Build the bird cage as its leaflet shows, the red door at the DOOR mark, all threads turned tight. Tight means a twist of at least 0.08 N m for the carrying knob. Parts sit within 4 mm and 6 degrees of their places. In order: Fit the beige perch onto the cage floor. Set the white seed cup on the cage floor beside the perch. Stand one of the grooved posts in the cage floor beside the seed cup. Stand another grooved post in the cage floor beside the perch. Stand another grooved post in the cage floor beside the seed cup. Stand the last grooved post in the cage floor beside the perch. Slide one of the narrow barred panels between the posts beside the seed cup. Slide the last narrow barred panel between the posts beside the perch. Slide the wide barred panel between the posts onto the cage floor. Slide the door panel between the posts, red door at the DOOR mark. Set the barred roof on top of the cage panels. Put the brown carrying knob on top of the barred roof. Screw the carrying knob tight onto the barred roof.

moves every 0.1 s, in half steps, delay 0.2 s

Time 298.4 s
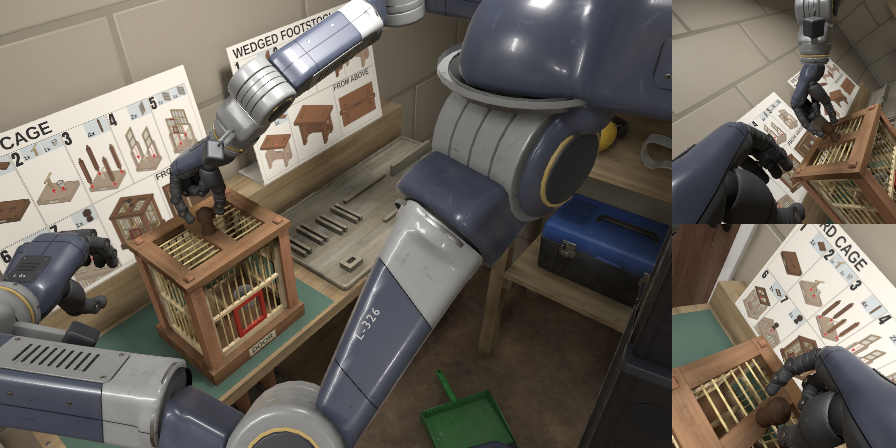C537 R440620419496600502404496528008t499531625i532564625m507545570r490542562l478541556e520554469 L420609370505582557493557418035t515478624i521429626m504429626r487428622l472426609e485596305

Rt508506500i495493498
Rt509505499i495494498
Rt510505499i495495498
Rt511505498i494495497
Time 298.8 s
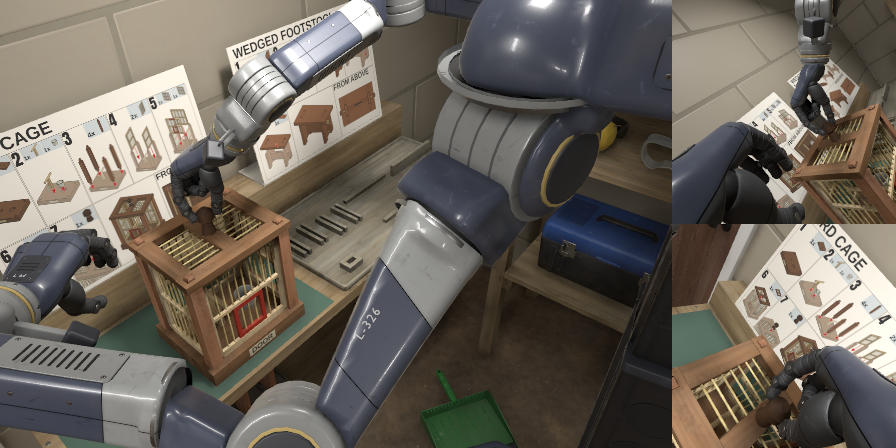C537 R440620419496600502404496528003t501535624i529560625m507545570r490542562l478541556e520554469 L420609370505582557493557418035t515478624i521429626m504429626r487428622l472426609e485596305

Rt511506498i493494497
Rt511507497i492493497
Rt511508497i493492497
Rt510510497i494491497
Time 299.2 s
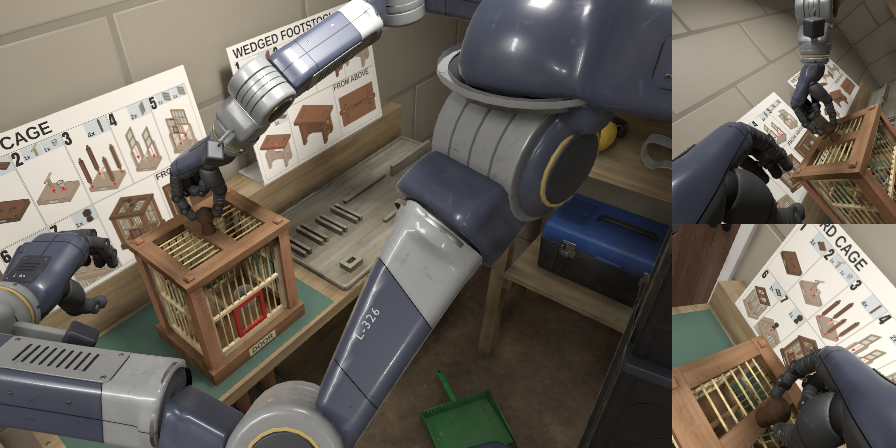C537 R440620419496600502404496528009t508530624i523564625m507545570r490542562l478541556e520554469 L420609370505582557493557418035t515478624i521429626m504429626r487428622l472426609e485596305

Rt508511497i497491498
Rt503500500i497501500
Rt501497500i499504500
Rt500496500i499504500
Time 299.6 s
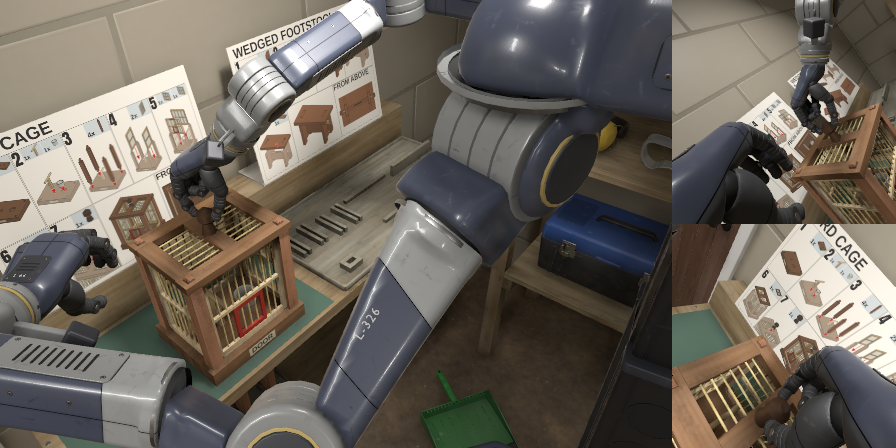C537 R440620419496600502404496528012t517528624i515566625m507545570r490542562l478541556e520554469 L420609370505582557493557418035t515478624i521429626m504429626r487428622l472426609e485596305

Rt495497500i504503500
Rt488500500i511499500
Rt484505500i516495500
Rt485508500i514492500
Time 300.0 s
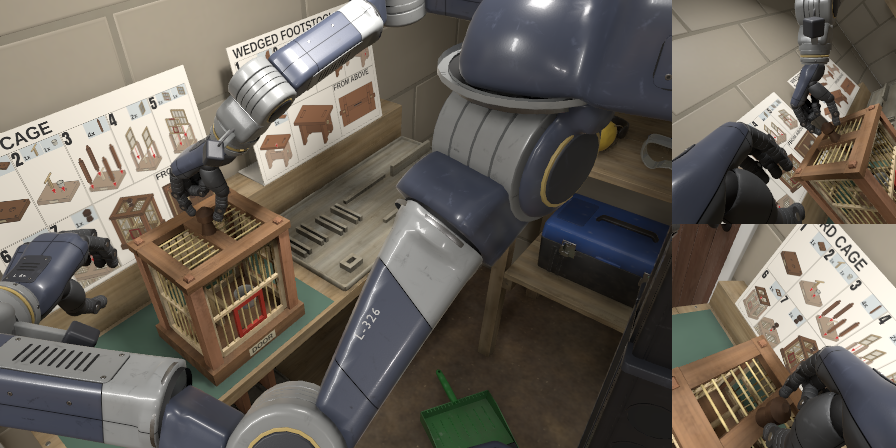C537 R440620419496600502404496528018t515525624i517571625m507545570r490542562l478541556e520554469 L420609370505582557493557418035t515478624i521429626m504429626r487428622l472426609e485596305

Rt493509499i506492499
Rt502510499i499491498
Rt508511499i494490498
Rt510507500
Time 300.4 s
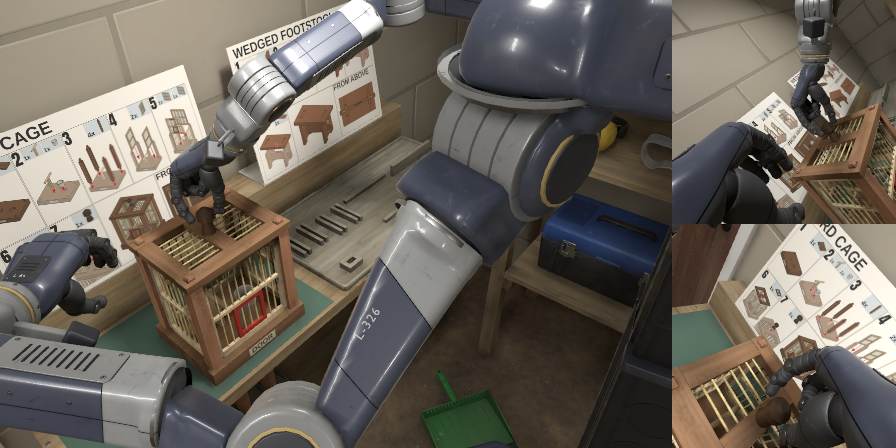C537 R440620419496600502404496528006t499533624i532562625m507545570r490542562l478541556e520554469 L420609370505582557493557418035t515478624i521429626m504429626r487428622l472426609e485596305

hold
Rt509505499i495494498
Rt510505498i494494497
Rt511505498i493494497
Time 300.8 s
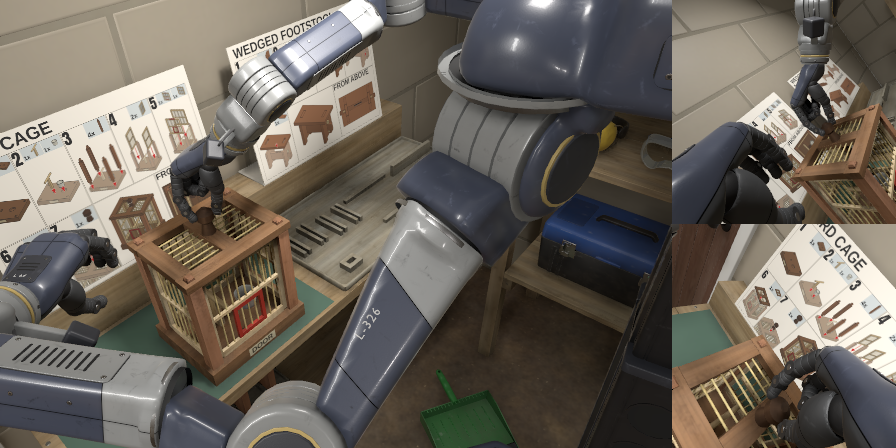C537 R440620419496600502404495528004t502534624i529561625m507545570r490542562l478541556e520554469 L420609370505582557493557418035t515478624i521429626m504429626r487428622l472426609e485596305

Rt512507498i493494497
Rt512508497i493493497
Rt511509497i493492497
Rt509510497
